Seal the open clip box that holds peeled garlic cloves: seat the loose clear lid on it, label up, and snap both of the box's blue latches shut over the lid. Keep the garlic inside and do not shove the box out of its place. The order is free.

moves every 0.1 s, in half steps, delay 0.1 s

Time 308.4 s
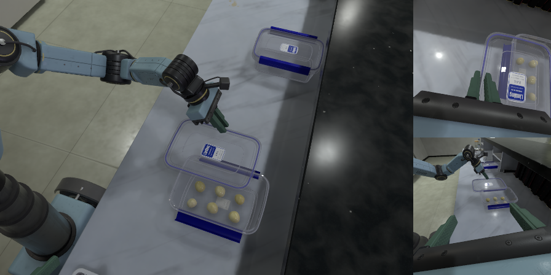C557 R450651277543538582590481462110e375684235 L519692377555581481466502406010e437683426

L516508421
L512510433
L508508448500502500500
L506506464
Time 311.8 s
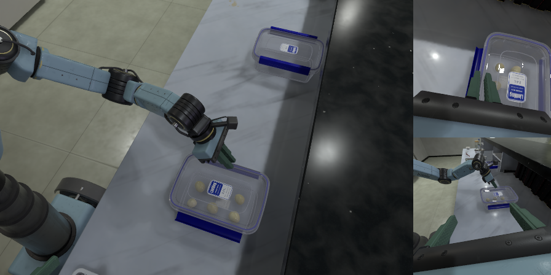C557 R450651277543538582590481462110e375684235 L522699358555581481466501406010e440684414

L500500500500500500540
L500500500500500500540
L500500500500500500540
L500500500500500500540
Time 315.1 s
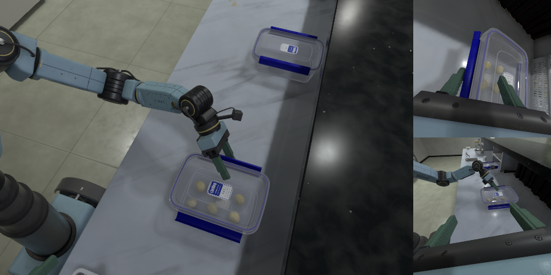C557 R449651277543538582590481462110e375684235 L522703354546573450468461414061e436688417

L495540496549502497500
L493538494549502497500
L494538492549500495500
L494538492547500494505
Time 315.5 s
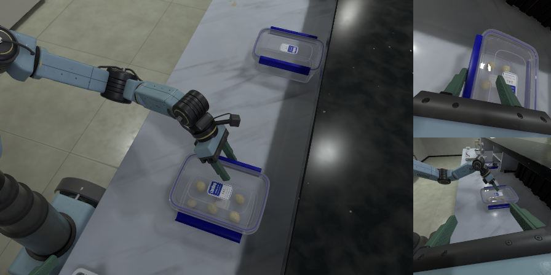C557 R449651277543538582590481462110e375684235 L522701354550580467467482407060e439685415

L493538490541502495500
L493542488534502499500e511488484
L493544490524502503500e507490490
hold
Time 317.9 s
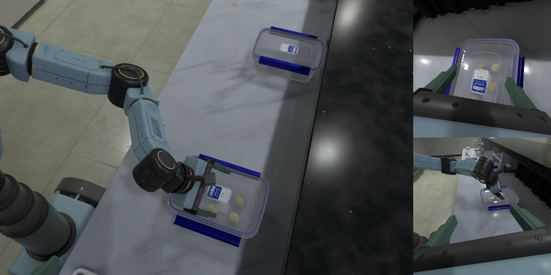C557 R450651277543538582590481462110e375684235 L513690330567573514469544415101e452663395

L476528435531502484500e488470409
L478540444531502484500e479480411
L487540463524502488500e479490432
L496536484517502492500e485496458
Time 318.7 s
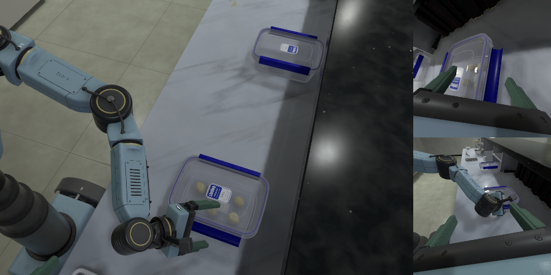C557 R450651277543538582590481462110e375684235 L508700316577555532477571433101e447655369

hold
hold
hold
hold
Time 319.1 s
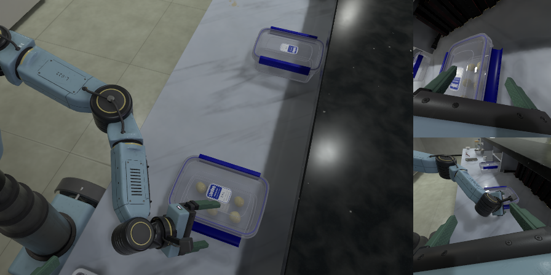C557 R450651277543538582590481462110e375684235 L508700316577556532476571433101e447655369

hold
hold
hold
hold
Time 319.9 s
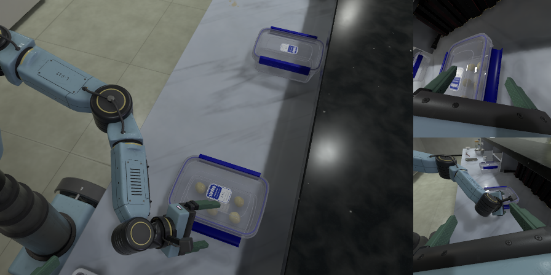C557 R450651277543538582590481462110e375684235 L508700316577556532476571433101e447655369

hold
hold
hold
hold
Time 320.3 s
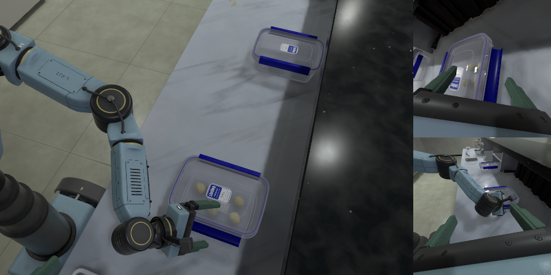C557 R450651277543538582590481462110e375684235 L508700316577556532476571433101e447655369

L503512511500500500497e504496507
L506524522500500500491e508494515
L508528525e508492515
L507526521e506492508
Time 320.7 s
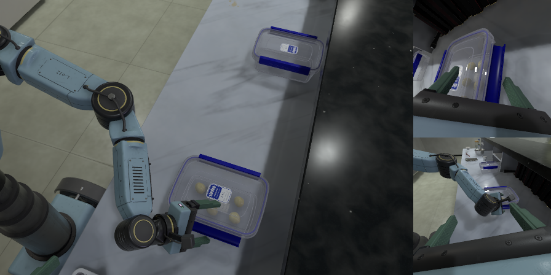C557 R450651277543538582590481462110e375684235 L510704319577556532476571433092e449654371

L504526514e502492499
L502528509498498501476e500494494
L499504502499500502500
L503508503497500503513
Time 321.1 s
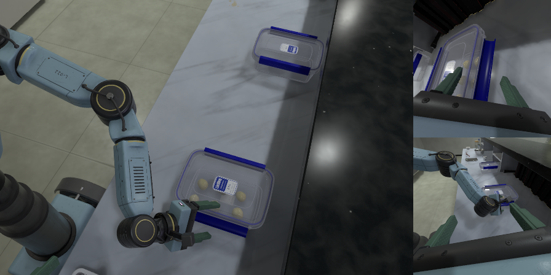C557 R449651277543538582590481462110e375684235 L510705321578554533478572434073e449653371

L501514498
hold
hold
hold
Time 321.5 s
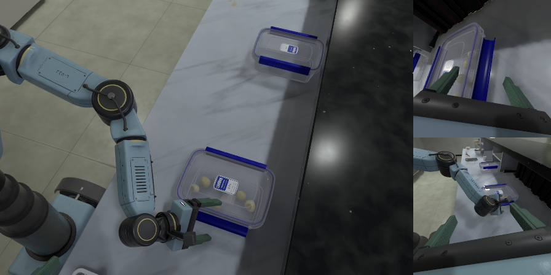C557 R450651277543538582590481462110e375684235 L510707321577555532477571433093e449653372

hold
hold
hold
L502502501500500500500
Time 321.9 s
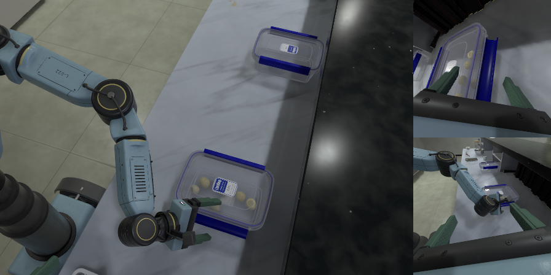C557 R450651277543538582590481462110e375684235 L510707321577555532477571434093e449653372

hold
hold
hold
hold
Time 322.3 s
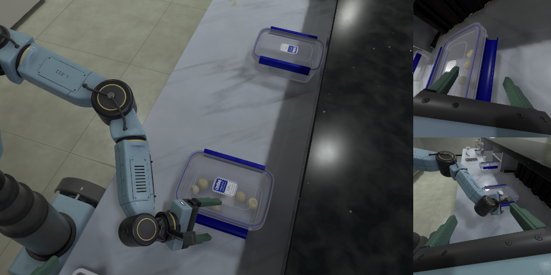C557 R450651277543538582590481462110e375684235 L510706321578554532477571434093e449653372

hold
hold
hold
hold
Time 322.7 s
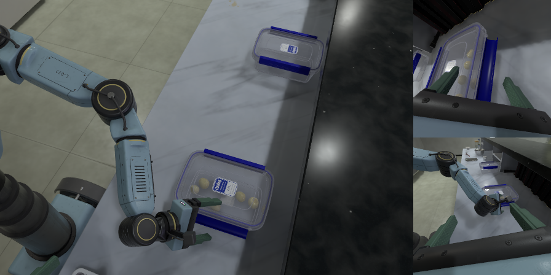C557 R450651277543538582590481462110e375684235 L510706321577554532477571434093e449653372

hold
hold
hold
hold
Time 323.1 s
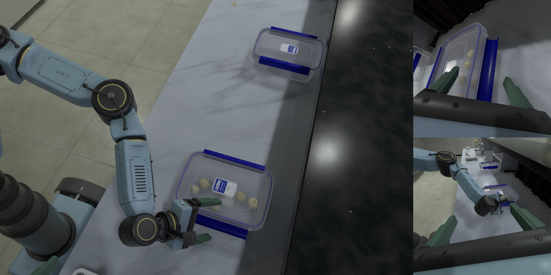C557 R450651277543538582590481462110e375684235 L510706321578554532477571434093e449653372

hold
hold
hold
hold
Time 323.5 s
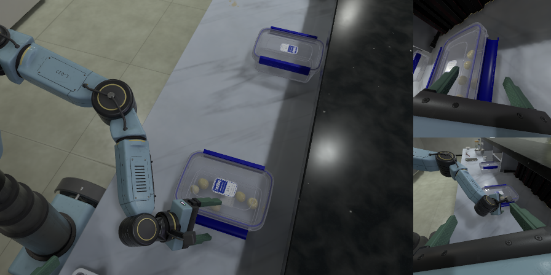C557 R450651277543538582590481462110e375684235 L510706321578554532477571434093e449653372

hold
hold
hold
hold
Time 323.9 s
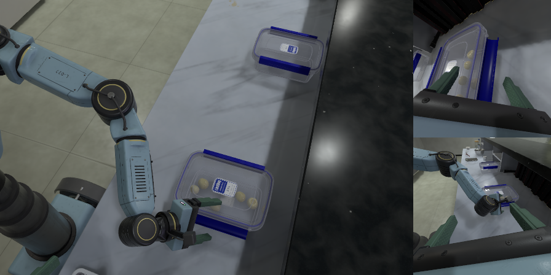C557 R450651277543538582590481462110e375684235 L510706321578554532477571434093e449653372

hold
hold
L511492505499498502500
L522486512499494502500
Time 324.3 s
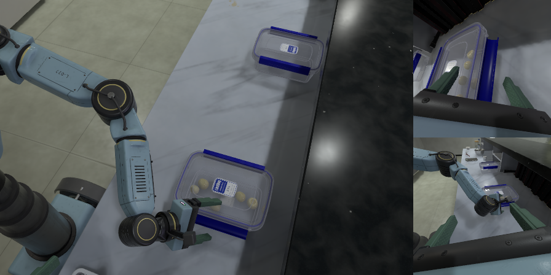C557 R450651277543538582590481462110e375684235 L511706322577555532477571434093e449653372

L520494516
L510508515
L503518511
L499522504
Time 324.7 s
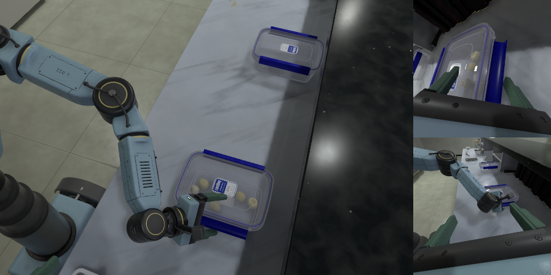C557 R450651277543538582590481462110e375684235 L514707325576555534478571433093e449653373

L500522500
L498526499
L498526499497500503500
hold
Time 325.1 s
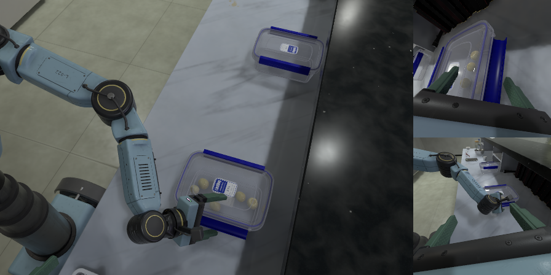C557 R449651277543538582590481462110e375684235 L514707325577553535481573434095e449654372

hold
hold
L498524501493500509492
L499524502493500509485
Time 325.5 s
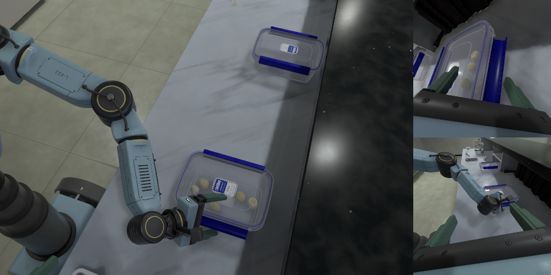C557 R449651277543538582590481462110e375684235 L514707325578552536481573434089e449654372

L498528501
L497532497489502511486
L497528495477500514500
L494524490467500520500
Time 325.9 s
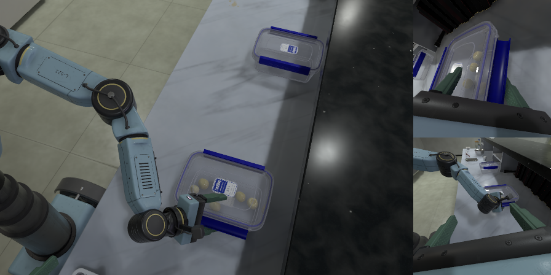C557 R449651277543538582590481462110e375684235 L515706326577554535481571432082e449653374

L494526490460500524500
L497532497458498526500
L499534504458498526500
L498534506458498526481
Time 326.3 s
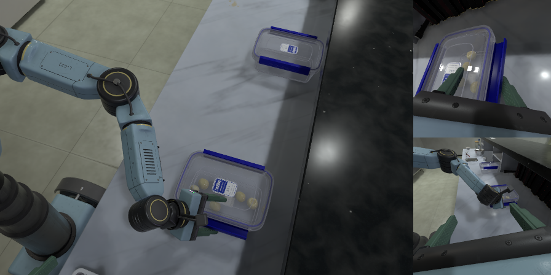C557 R449651277543538582590481462110e375684235 L514703323571567519475551418074e452651381

L500534506460498526500
L500534508461498527500
L497538503461500527500
L498536506460498526500
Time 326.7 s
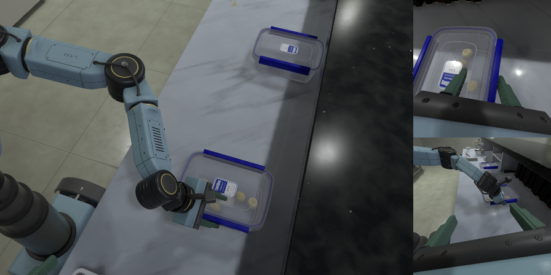C557 R449651277543538582590481462110e375684235 L514701324564577503471527408061e454651392

L498536506460498526500
L498536506461500527506
L500536508466500524500
L501538511472500519500
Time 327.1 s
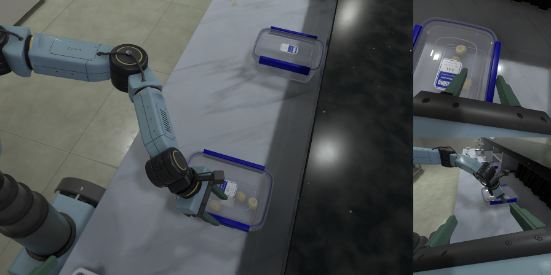C557 R449651277543538582590481462110e375684235 L514699324556582484469502405060e455652402

L501540511481500516500
hold
hold
hold
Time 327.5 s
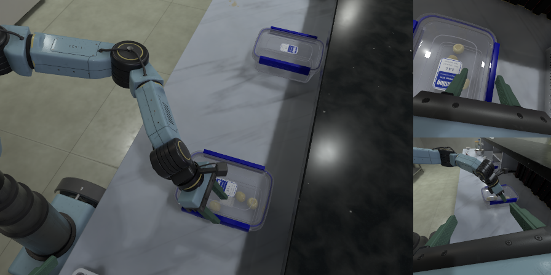C557 R449651277543538582590481462110e375684235 L514698325554582479469496405058e454653404

L498536506495498511518
L498526501
L500516506
L500504506
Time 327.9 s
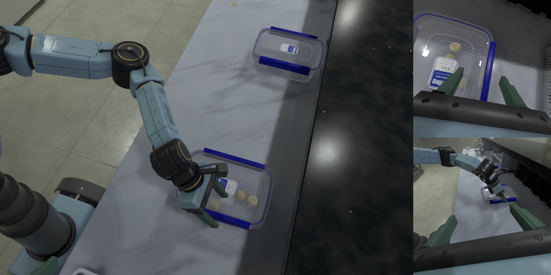C557 R449651277543538582590481462110e375684235 L514698324552583478469495405075e454652404

L500492506
L501478502497500503500
L501470502500500500500
L502474509504500495488
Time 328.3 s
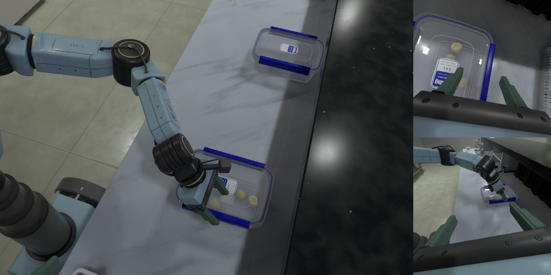C557 R450651277543538582590481462110e375684235 L514694325551583478470493405076e455650405

L510482530507500491500
L516492554508500492500
L520504564
L519516559
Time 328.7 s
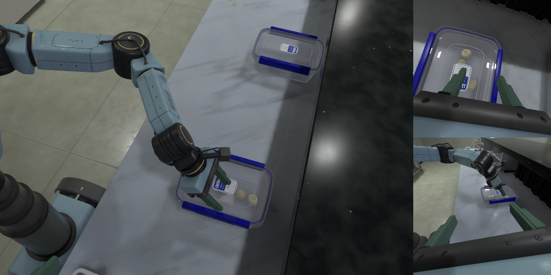C557 R450651277543538582590481462110e375684235 L517692335555582482469500405064e454649412

L512526539
L505528518
L501526504
L499524502
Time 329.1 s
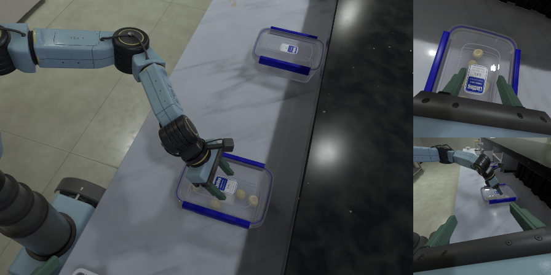C557 R450651277543538582590481462110e375684235 L519698340555582482469499405064e453652416

L496516499
L493508496
L486508490
L479508486
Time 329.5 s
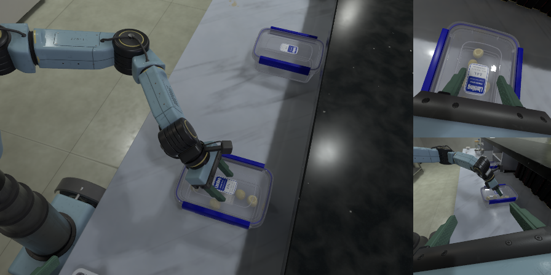C557 R450651277543538582590481462110e375684235 L518699340556581482469500405064e453652416

L480508484
L481508484e502496492
L487508488
L490506493
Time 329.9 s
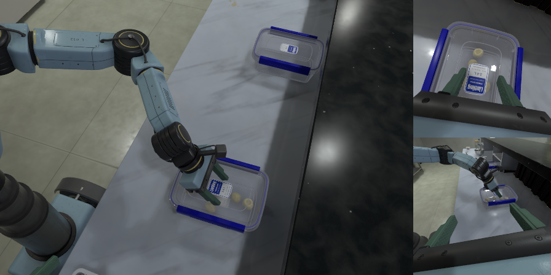C557 R450651277543538582590481462110e375684235 L515699337556581482469500405065e453652415

L493498496
L499486498
L501468498
L500458500
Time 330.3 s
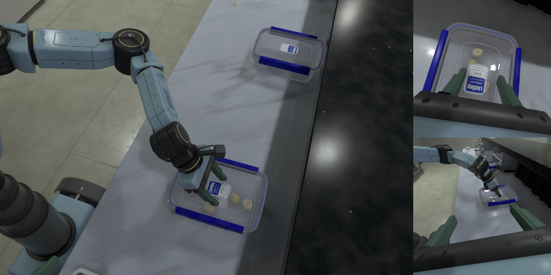C557 R450651277543538582590481462110e375684235 L514697337555582482469500405064e453651415

L500472500
L500492500
hold
hold
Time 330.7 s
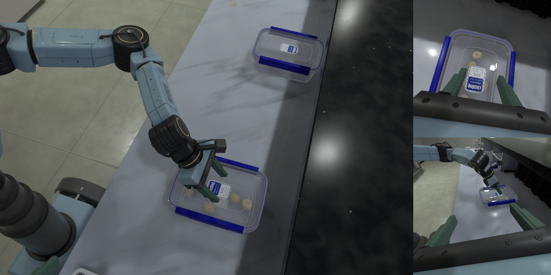C557 R450651277543538582590481462110e375684235 L514692337555582482469499405064e454649415

L503512505
L506526510
L504530509
L503524505
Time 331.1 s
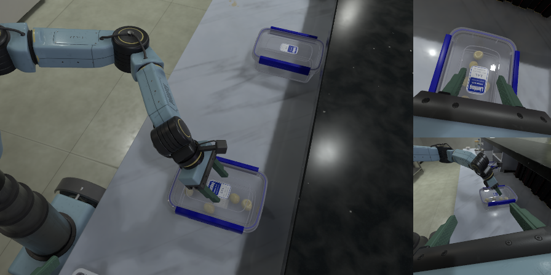C557 R450651277543538582590481462110e375684235 L515696338555582482469499405064e453651416

L501520502
L500518500
L497510495
L493508488
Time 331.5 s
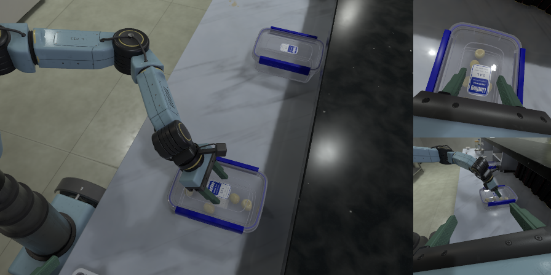C557 R450651277543538582590481462110e375684235 L515699338555581482469500405065e453652416

L489508480
L487508478
L489506480
L492506485
